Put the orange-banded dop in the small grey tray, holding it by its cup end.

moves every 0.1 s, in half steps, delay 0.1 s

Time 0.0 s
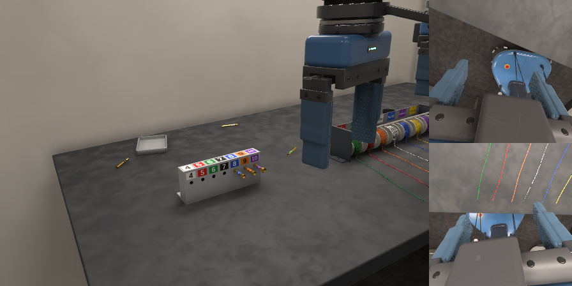C520 R602538420500600500575500566094e663503375 L534539349500600500575500566094e591506300

hold
B501502497
B505508488
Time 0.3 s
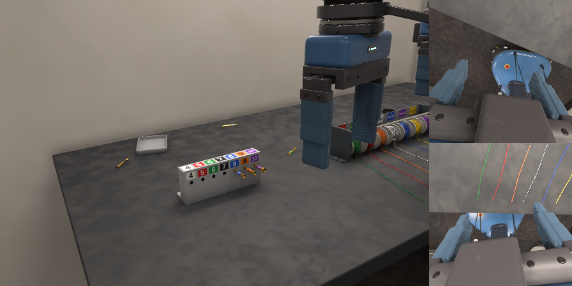C520 R602538420500600500576500565094e663503375 L534539350500600500576500565094e591506300

B510516475
B516523463
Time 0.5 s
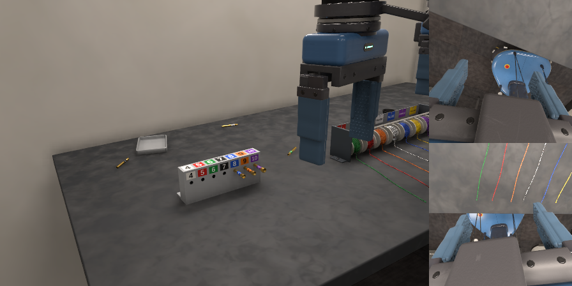C520 R603538421500600500578500563094e662503374 L532538353499600500578500563094e587506302

B521529453
B525535444
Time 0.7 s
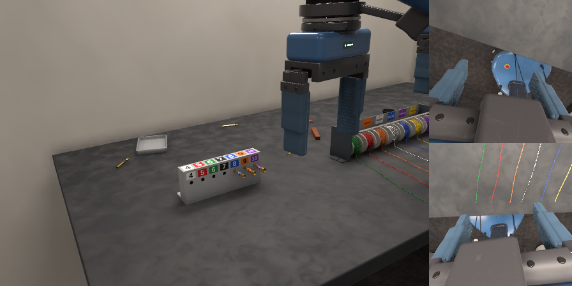C520 R603538424500600500582500557094e659503373 L528539361500600500582500557094e579506306

B528540436
B531543429
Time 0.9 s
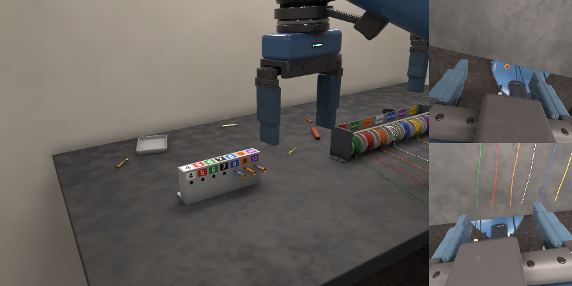C520 R603538428500600500587500549094e655503372 L522539373500600500587500549094e569506313

B532544426
B533545424
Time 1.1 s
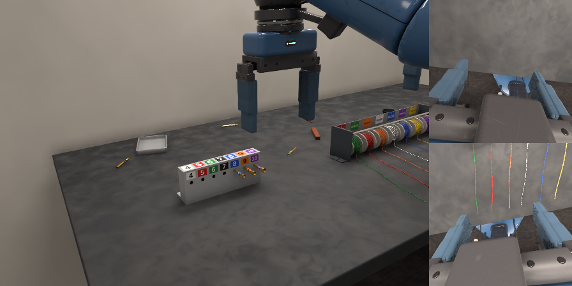C520 R605538432500600500592500539094e650503370 L519539387500600500592500538094e558506322

B533545425
B532544427
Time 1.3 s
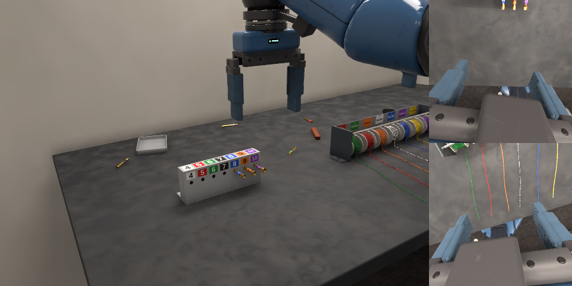C520 R608538437500600500596500528094e645503370 L517539401500600500596500528094e548506332

B530542431
B527538438
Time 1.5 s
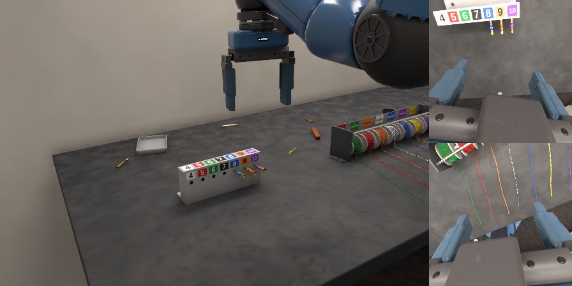C520 R610538440500600500599500517094e641503370 L516539415500600500599500517094e540506343

B523533447
B518526457
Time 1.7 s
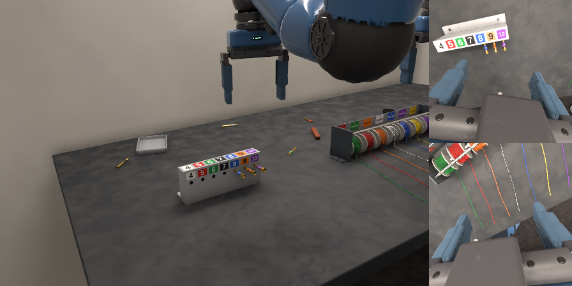C520 R612538443500600500600500509094e637503370 L516539426500600500600500509094e534506352

B513520468
B508513479
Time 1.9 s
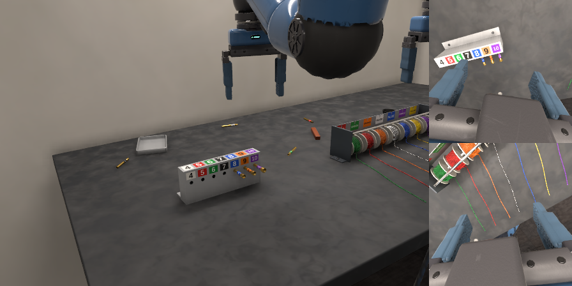C520 R614539445500600500600500504094e635503371 L517539433500600500600500504094e531506358

hold
hold
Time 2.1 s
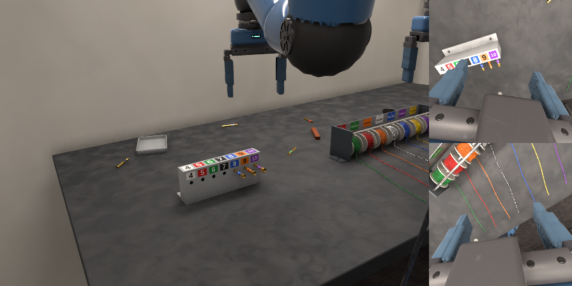C520 R615539445500600500600500502094e634503371 L517539435500600500600500502094e530506360

hold
hold
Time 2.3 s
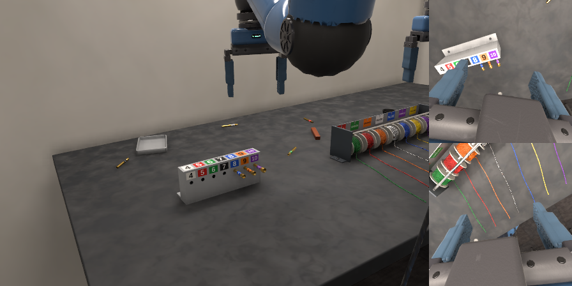C520 R615538445500600500600500502094e634503371 L518539434500600500600500502094e530506359

hold
hold
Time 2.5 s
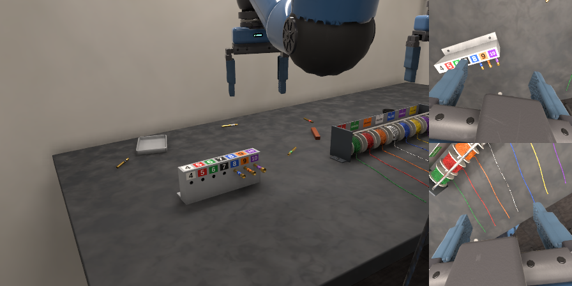C520 R615538445500600500600500502094e634503371 L518539434500600500600500502094e530506359

R498500501 L498500497503498501497
L500498490507494503486
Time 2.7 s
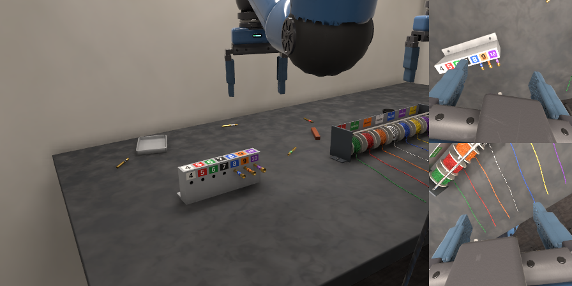C520 R615538445500600500600500502094e634503371 L517539434500600501600500503094e530506358

L501498480512490504500
L501498473518486505481
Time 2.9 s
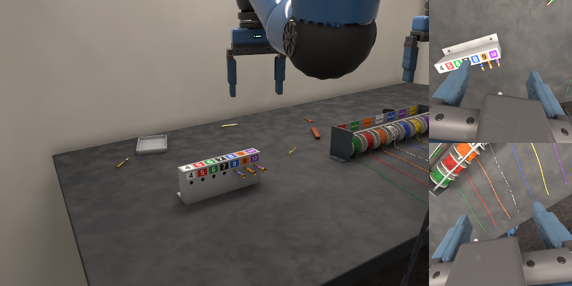C520 R615538445500600500600500502094e634503371 L517539432498600505600501506080e531507355

L500498468522482504500
L499498467523482506487
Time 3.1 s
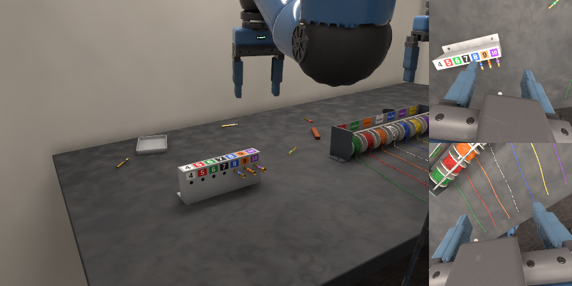C520 R615538445500600500600500502094e634503371 L518539429496599513599502513067e532508347

L498498465524480508500
L498498465526480506487
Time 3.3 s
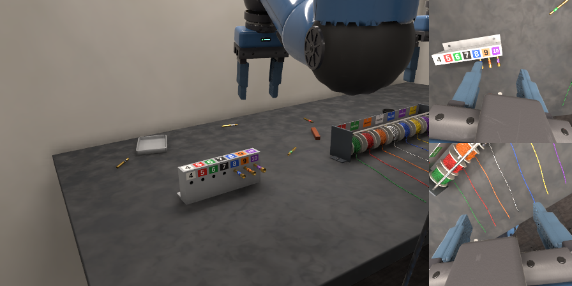C520 R615538445500600500600500502094e634503371 L517538425492597522598504521054e534508337

L497498463526480506500
L499496462524480508486
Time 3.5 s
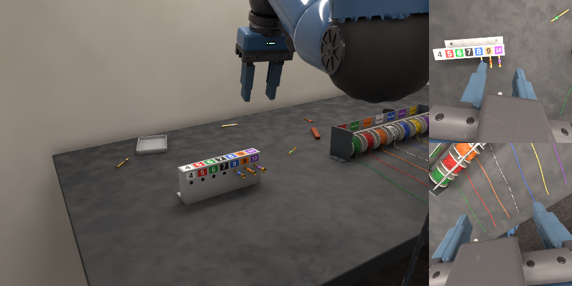C520 R615538445500600500600500502094e634503371 L517538421488594531596503529041e535507327

L499496462524480508500
L498496465526480506490
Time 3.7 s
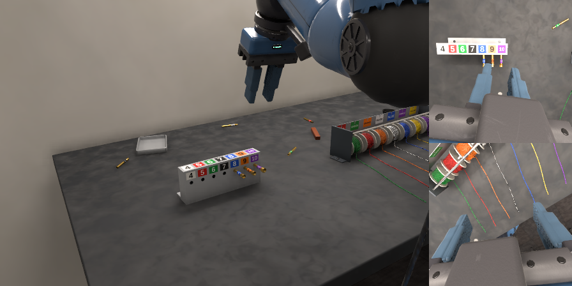C520 R615538445500600500600500502094e634503371 L517538417482591538593503536027e536505318

L498496468524482508500
L497496471521484505497
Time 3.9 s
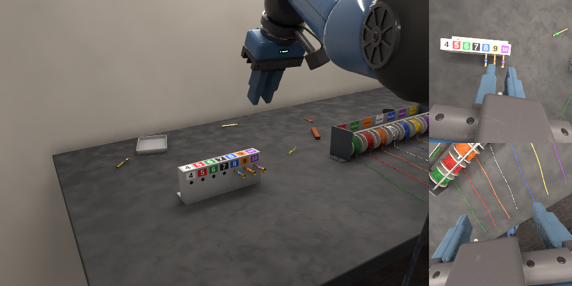C520 R615538445500600500600500502094e634503371 L517537413477586545590502543017e536502309

L498496479515488504500
L499498488509494503500
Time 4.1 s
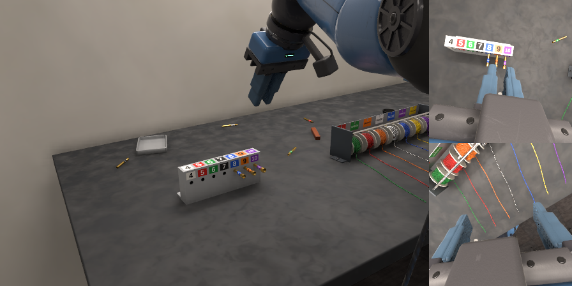C520 R615538445500600500600500502094e634503371 L516537411473583549588500548014e534500303

L499500496
hold
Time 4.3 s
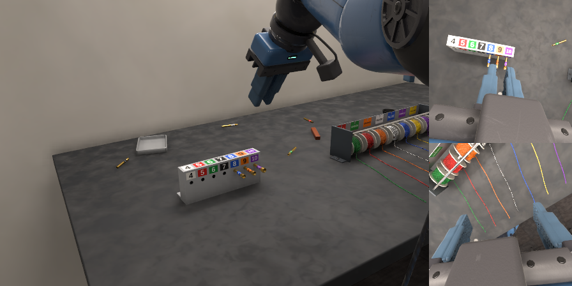C520 R615538445500600500600500502094e634503371 L516537410472582550588500548014e534499301

hold
R500504500 L502504499
R500514500e500514500 L502514499e500514500
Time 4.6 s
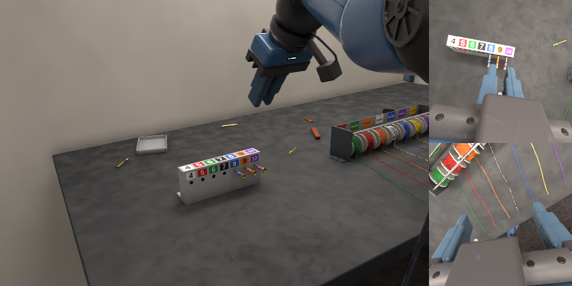C520 R615538445500600500600500502094e634503371 L516537410472582550588500548014e534499301

R500528500e500532500 L499528498e500532500
R500542500e500542500 L500542500e501542502
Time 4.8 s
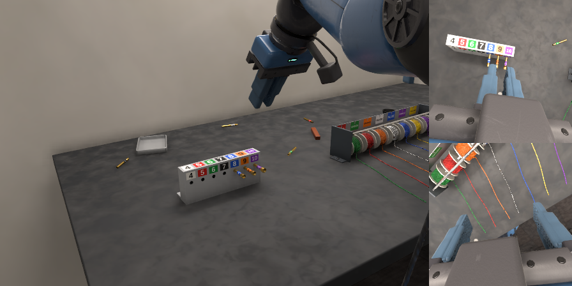C520 R615541445500600500600500502094e634506371 L516539410472582550588500548014e534502301

R500552500e501542497 L500552500e500542500
R500552500e501542497 L500550500e500540500
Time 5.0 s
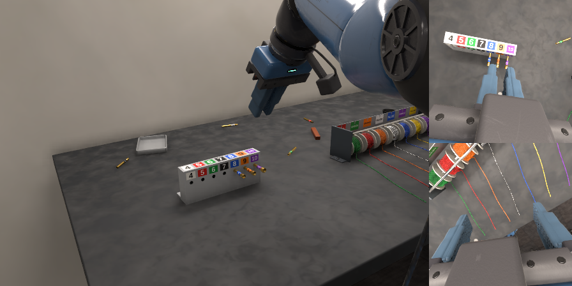C520 R615546445500600500600500502094e634511370 L516544410472582550588500548014e534507301

R500542500e500540500 L500542500e500540500
R500536500e500540500 L500536500e501540502
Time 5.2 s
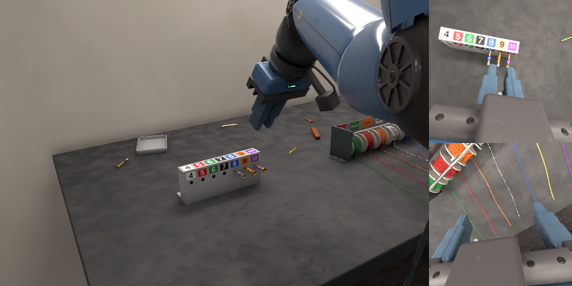C520 R615552445500600500600500502094e634515370 L516550410472582550588500548014e534511301

R499536498e500540500 L500538500e501542502
R499540498e500542500 L500540500e500542500
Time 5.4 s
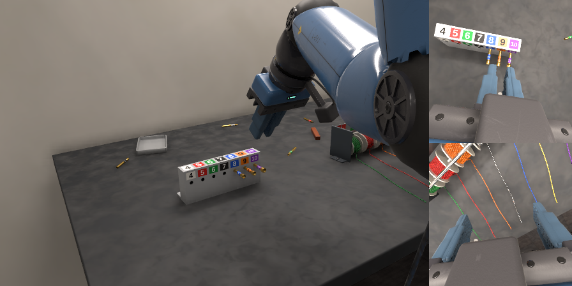C520 R615556445500600500600500502094e634520370 L516554410472582550588500548014e534516301

R500540500e500542500 L500540500e500542500
R502536499e501542502 L500534500e498542501
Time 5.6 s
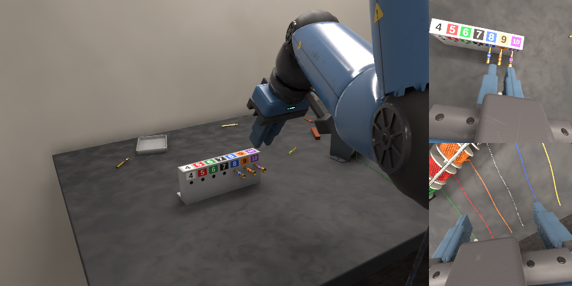C520 R615560445500600500600500502094e634525370 L516559410472582550588500548014e534521301

R502524499e499536503 L500524500e499538503
hold
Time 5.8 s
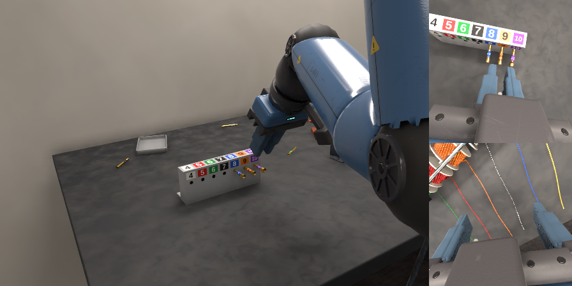C520 R615564445500600500600500502094e634529370 L516562410472582550588500548014e534525301

hold
hold
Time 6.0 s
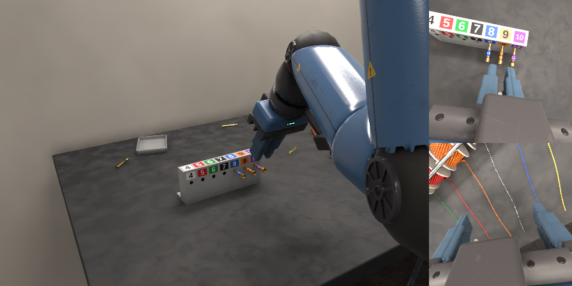C520 R615564445500600500600500502094e634529371 L516563410472582550588500548014e534525301

R500502500
hold
